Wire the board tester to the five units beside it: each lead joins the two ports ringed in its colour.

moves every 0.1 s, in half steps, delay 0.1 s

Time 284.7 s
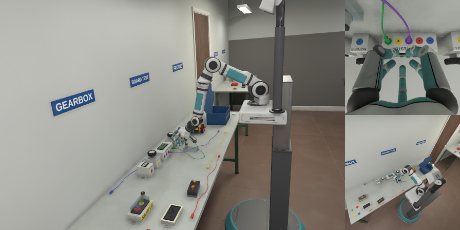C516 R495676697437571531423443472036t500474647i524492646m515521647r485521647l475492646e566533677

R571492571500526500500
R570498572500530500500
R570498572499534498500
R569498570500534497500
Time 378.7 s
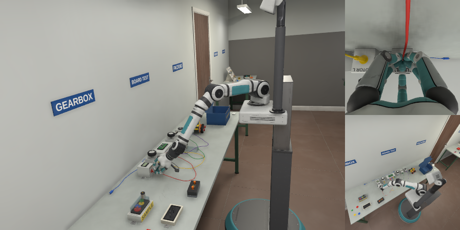C516 R455696621435571526425443466004t500488646i513499646m506507644r495506643l494495643e558575634

R495498509
R490494510
R483492511
R477492513
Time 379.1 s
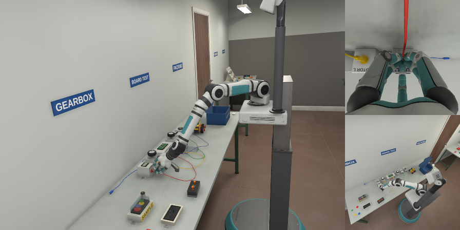C516 R455696622435571525425443466004t500487646i514498646m506507644r495506643l494495643e558575635

R479492515
hold
Ri482504490m492491493r507492494
R488494510i481504489m492490492r507491493
hold
Rt500508496i487502493m495495496r504495497l504504497
Rt500505497i491501496m497499499r501499499l500503499
hold
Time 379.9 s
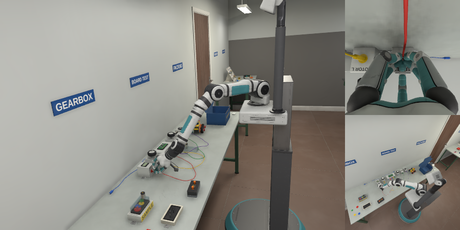C516 R454696622435571525425443466005t500487646i514497646m506507644r495507644l494495643e558576635

R490496510t500506497m497498498l501503499
R498496507t500502498i495500497m500501499r500501499l497502500
R504496505t500495499i503497499m505507501r495507501l490499502
R505496503t500490500i508496500m508511502r493511502l485497503
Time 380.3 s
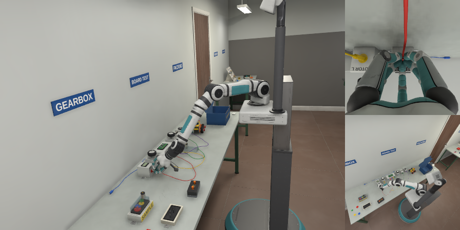C516 R454695622434571525425443466009t500485646i515497647m507508644r493509644l491496644e558575635

R507496502t500490501i508495500m507510502r494510502
R511494501t500494501i507495501
R513488497i504497500r497504501
R510486497i501500500r499501501l498500500
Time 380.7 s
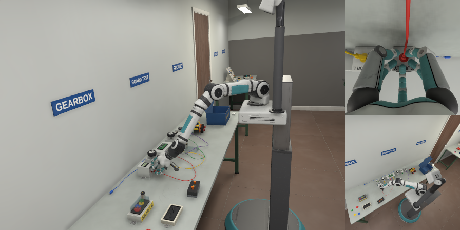C516 R455695623434571526425443466032t500475647i524492647m514519646r487519646l478493647e558573634

R509482498i499501500l499500500
R510476500
R512466498
R517450496
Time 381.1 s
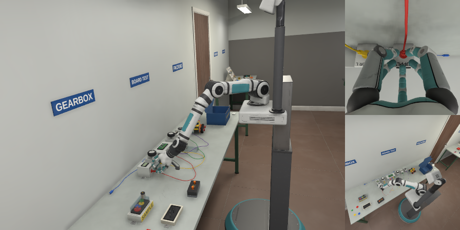C516 R457690622434571526425443466033t500475647i524492647m514519646r486520647l477493647e560568634

R521440493
R519442495
R516452497
R512464498
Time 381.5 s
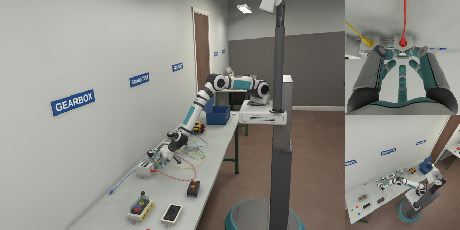C516 R460679620434571526425443466033t500475647i523492647m514519646r486520647l477493647e563556634

R510474500
R506486501
hold
hold
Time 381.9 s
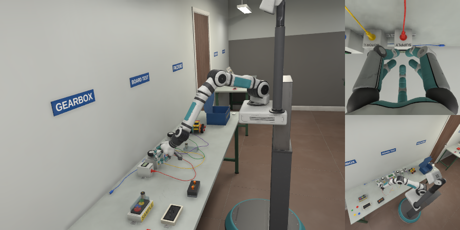C516 R461675620434571526425443466033t500475647i523492647m514519646r486520647l477493647e564554634

hold
B502505500
B504514500
B507524501
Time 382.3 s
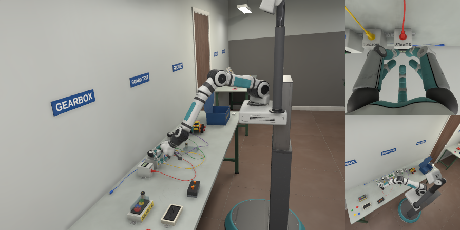C516 R460674618434571526425443466033t500475647i523492647m514519646r486520647l477493647e562554632

B511532501
B514540501
B516548501
B517554501
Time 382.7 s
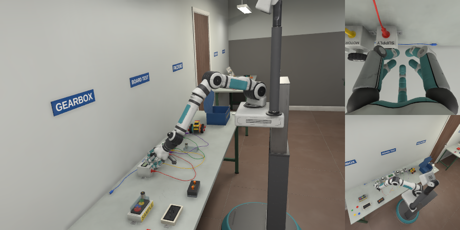C516 R448675603434571526425443466033t500475647i523492647m514519646r486520647l477493647e550554617

B518558501
B519561502
B520562502
B521562501
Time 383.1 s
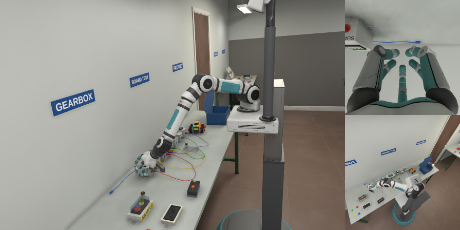C516 R431675580434571525426443466033t500475647i523492647m514519646r486520647l477493647e533554595

B520561501
B519559502
B518555502
B516549501
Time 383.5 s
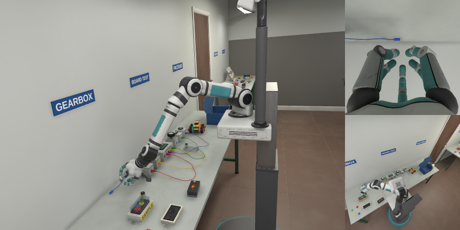C516 R414675557434571525426443465033t500475647i523492647m514519646r486520647l477493647e516553573

B514542501
B511535501
B508526501
B505517500
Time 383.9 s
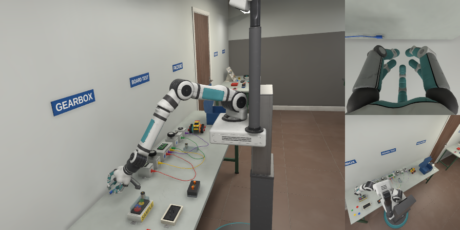C516 R403675544434571525426443465033t500475647i523492647m514519646r486520647l477493647e505553560

B503508500
hold
hold
R503498500
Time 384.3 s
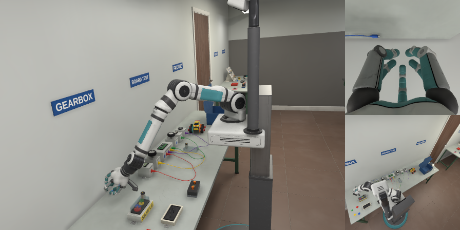C516 R402674543434571525426443465033t500475647i523492647m514519646r486520647l477493647e504553558

hold
hold
hold
hold
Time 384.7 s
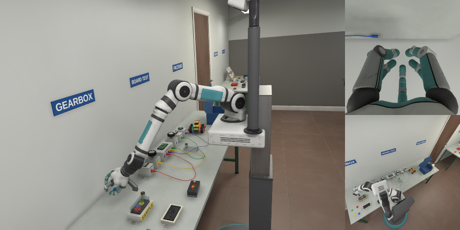C516 R402675542434571525426443465033t500475647i523492647m514519646r486520647l477493647e504554558

R502496509500498500500
R501498514500494500500
R501498523502490499500
R500496531502484499500
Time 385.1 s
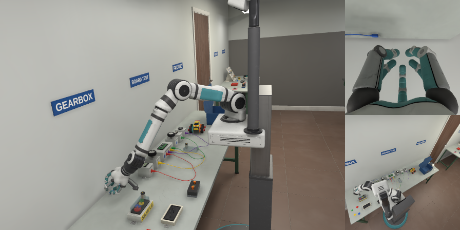C516 R402675545433571523427443462033t500475647i523492647m514519646r486520647l477493647e503552560

R499496540502476499500
R497494547502470499500
R497496547503468497500
R499496543504466499500
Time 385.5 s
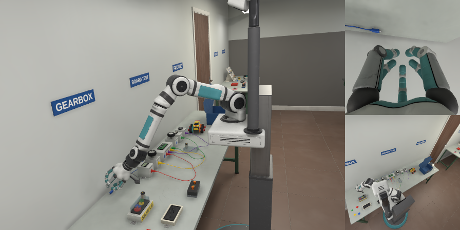C516 R400674554431572509436445446033t500475647i523492647m514519646r486520647l477493647e502548569

R501498538504468499500
R500496534503472497500
R499496530504472499500
R500496528503474500500
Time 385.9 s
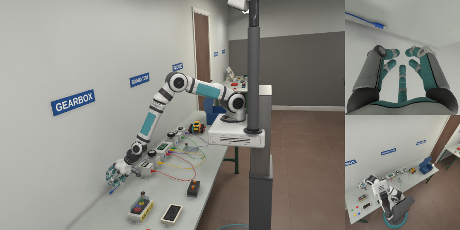C516 R400674561431572496449448431033t500475647i523492647m514519646r486520647l477493647e500545577

R502498527503476500500
R500496526503476500500
R499496524503476500500
R498496525504476499500
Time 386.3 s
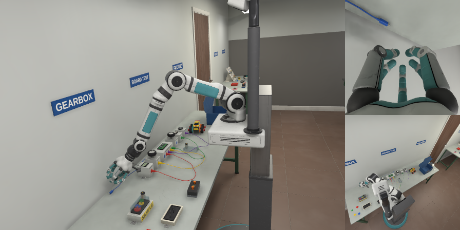C516 R399674566433573485463450422033t500475647i523492647m514519646r486520647l477493647e499544584

R498496525504476499500
R500498526503474500500
R502498527503472500500
R499496530503472500500
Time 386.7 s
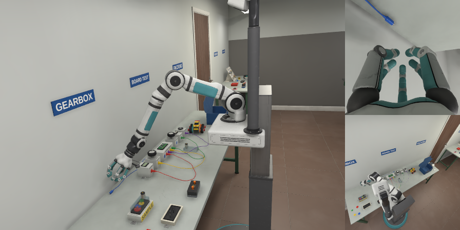C516 R399674572437573475478452415033t500475647i523492647m514519646r486520647l477493647e498545592

R498496533504468502500
R500498534504466502500
R499498537504464502500
R499496540506464501500
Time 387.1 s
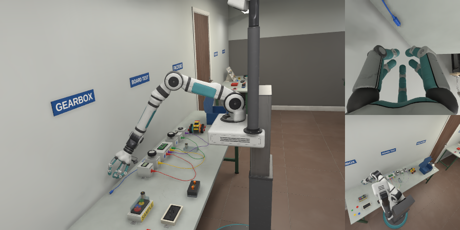C516 R398674579444574462501455411033t500475647i523492647m514519646r486520647l477493647e497548600

R499496543506464501500
R497496544504464502500
R497498547503466503500
R497498547503468503500
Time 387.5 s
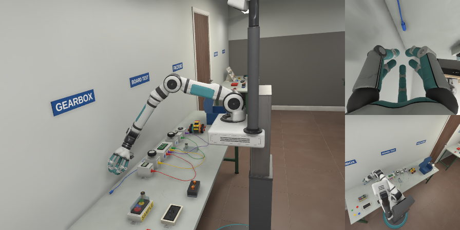C516 R397673588455575451525458413033t500475647i523492647m514519646r486520647l477493647e496553609

R498498541504474502500
R500496534503482503500
R500496526501486502500
R500496518
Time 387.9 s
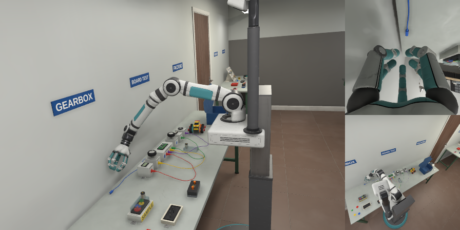C516 R396673596463575446539460417033t500475647i523492647m514519646r486520647l477493647e495559614

R501498507500498500500
hold
hold
hold
R501506494
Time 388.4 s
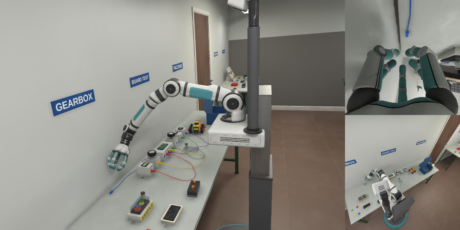C516 R396673597463575445540460418033t500475647i523492647m514519646r486520647l477493647e495559615

R494520484
R490538469
R486552457501502502500
R482564450500504503500
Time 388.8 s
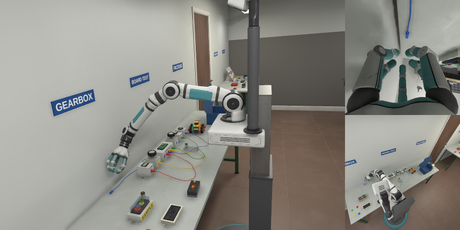C516 R394680591463575445540460418033t500475647i523492647m514519646r486520647l477493647e492567611

R481568448
R485562460
R492550475501502502500
R500536490
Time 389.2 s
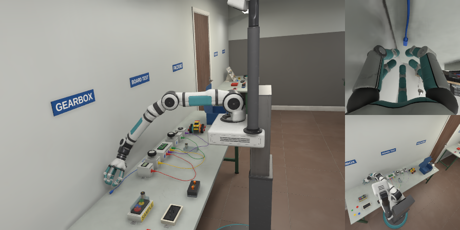C516 R390695581462575446539460417033t500475647i523492647m514519646r486520647l477493647e490581606

R502526496
R502516499
R502510499
R503504500
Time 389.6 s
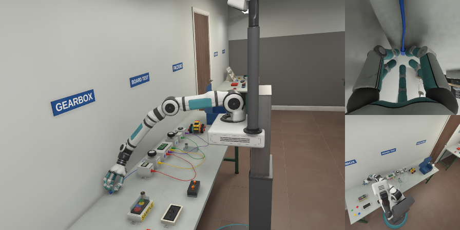C516 R389700580461575447539461417033t500475647i523492647m514519646r486520647l477493647e490586606

hold
hold
hold
R503500503t500504500i497501500m498498500r502496500l504501500
R503502503t500505500i496501500m497496500r503495500l505502500
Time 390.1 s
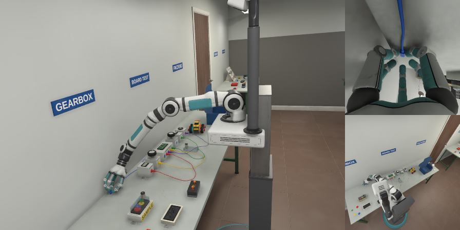C516 R389701580461575447539461417033t500475647i522493646m514519646r486520647l477493647e490587606

R503504503t500505500i496501500r504495499l505502500
R503504503t500506500i496501500m497496500r504495499l505502500
R503502503t500502500i496500501m497496500l505501500
Rt500502499i498498500m499499499l503501499
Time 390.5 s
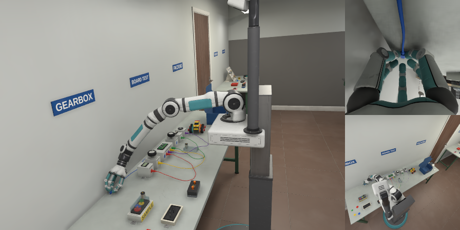C516 R389702581461575447539461417020t500481647i518497646m511515647r490514646l483495647e490588606

Rt500505497i493499497m496495497r503495497l506502496
Rt500509495i489500493m494492494r506492494l510503493
Rt500509495i487501493m494491494r506491493l510503493
Rt500505497i492498496m498497498r502497498l503501498
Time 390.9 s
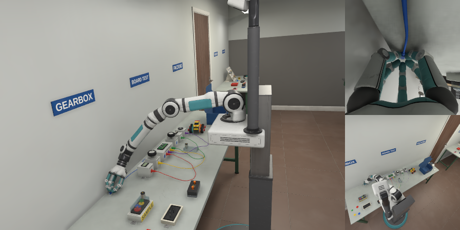C516 R389702581461575447539461417010t500484646i517500645m507509643r494509643l491496643e490588606

Rt500501499i496496499m501502501r499502501l497501501
Rl497501502
R503488500t500502499
R503478500
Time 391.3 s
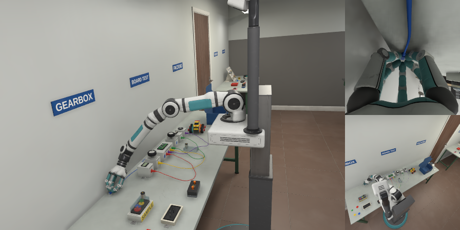C516 R389702581461575447539461417012t500483645i517499645m508511644r493510644l489496644e490587606

R503466500
R504452502
R503428503
R503410503
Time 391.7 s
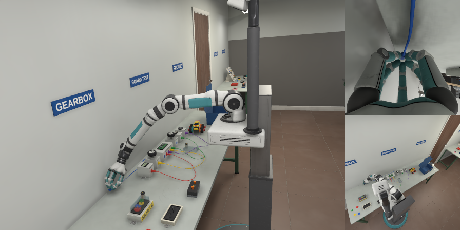C516 R390694581461575447539461417013t500482646i517499645m508511644r493510644l488496644e490576606

R505402506499502498500
R509402511497506500500
R512406518493516501500i495497498r501499499l501501499
R516414523490526503500r500499500
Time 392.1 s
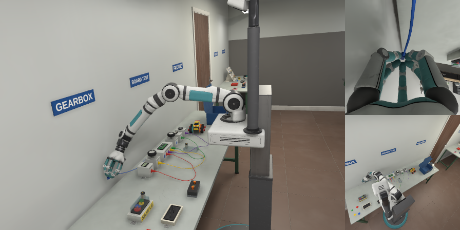C516 R390673583459574447535459416013t500482646i517499645m508511644r493510644l488496644e494557607

R518428524490530503500
R516440526488532502500
R517446527488532502500
R519450529490532503500
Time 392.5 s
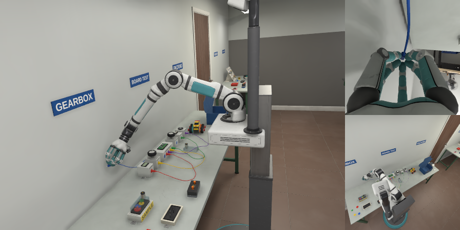C516 R393658588445569453515453413013t500482646i517499645m508511644r493510644l489496644e501541608

R521452532491534505500
R521454535491534505500
R522456536491532505500
R523458538491532505500
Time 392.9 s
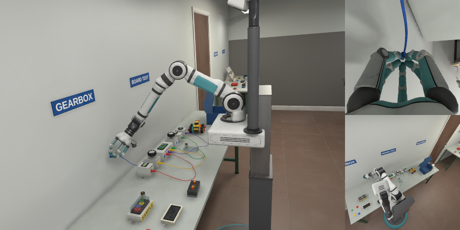C516 R397647596432564464495447416013t500482646i517499645m508511644r493510644l489496644e508530608

R524458542491532505500
R526458544491534505500
R527458545491534505500
R528456547492532506500
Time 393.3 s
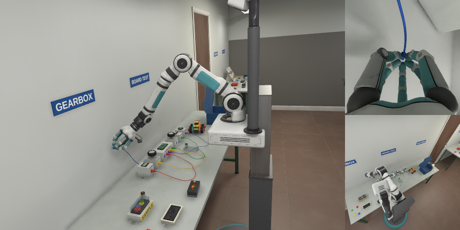C516 R402638605422559478476440423013t500482646i517499645m508511644r493510644l489496644e516521608

R528454550494534505500
R528452552494534505500
R530448555495534507500t500504498i494497498m499499499r501498499l501501499
R533446559495534507500t500503499i496497499m500499500r500499500l500501500
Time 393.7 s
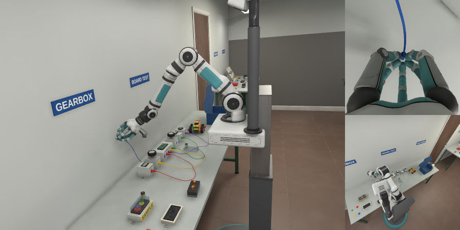C516 R407628617417555496461435435013t500482646i517499645m508511644r493510644l489496643e524513607

R535442562495532507500i495497498r501499499
R536438566496530508500t500505498i494497497m499498499r501498498l502501499
R537436570499528508500t500504498i495497498m499499499r501499499l501500499
R536436569499524508500t500504498i494497498m499498499r501498499l502501499
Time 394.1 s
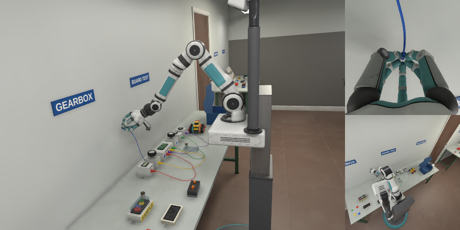C516 R415615632415550514450431447012t500483646i517499645m508510644r493509643l489496643e535506607

R536438569501520507500t500505497i492498496m498498498r502497498l503502498
R537438570501518507500t500504498i493498497m499499499r501498499l501501499
R537438570502516509500t500502499i496497499m500501500r499500500l499500501
R536438569503516510500t500502499
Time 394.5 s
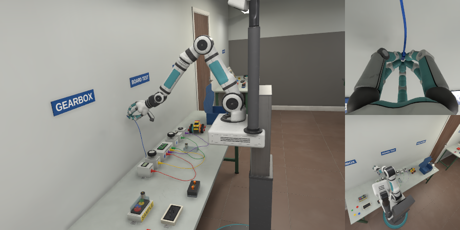C516 R422601647415545527447428455011t500483645i517500645m507510643r494509643l490496643e546501607

R536438569505514509500
R536438569505514509500
R537438570503514510500
R539436569505514509500
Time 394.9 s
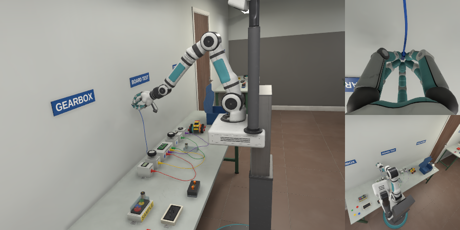C516 R430588663416538538448425458013t500483646i517499645m508511644r493510644l489495644e555498607

R538436568506514511500
R536436566506514511500
R535434564506514511500
R534430563507514512500
